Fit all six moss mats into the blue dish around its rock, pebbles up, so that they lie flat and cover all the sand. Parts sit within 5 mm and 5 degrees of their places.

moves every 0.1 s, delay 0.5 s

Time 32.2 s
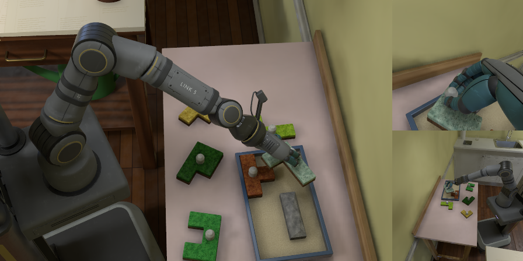C556 R557772418550581529557495418014t513525604i518553606m504552605e449698435

R502514497
Rt503514496
hold
hold
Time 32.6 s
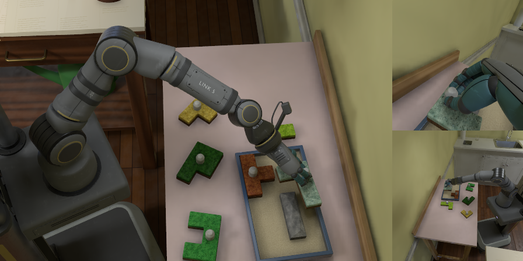C556 R564776407557581511528494404014t513525604i518553606m504552605e458707442

hold
R500500500
R499501500500500498500
R498503500499500497500
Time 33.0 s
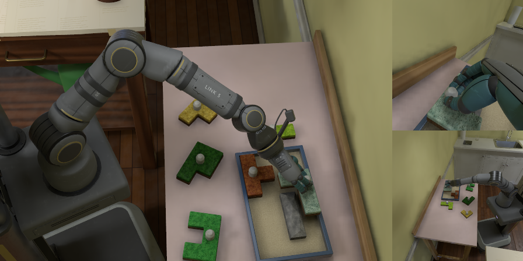C556 R565781406557582509525493403014t514525604i518553606m504552605e461711445

R498503500
R499504500
R499505500
R499506500
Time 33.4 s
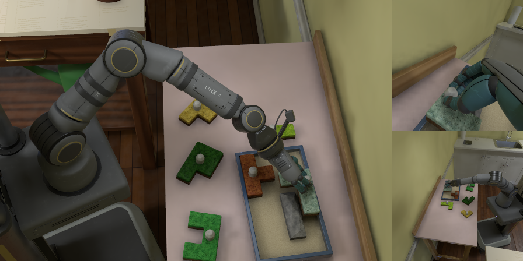C556 R565781406557581509525493403014t514525604i518553606m504552605e461711445

R500507500
R500507500
R500507499
R500507498t500515496
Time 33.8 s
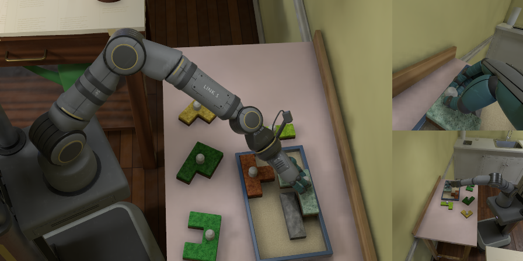C556 R564782406559580508525491404014t514525604i518553606m504552605e461713447

R501507497
R501507497500501500500
R501506497
R501506498
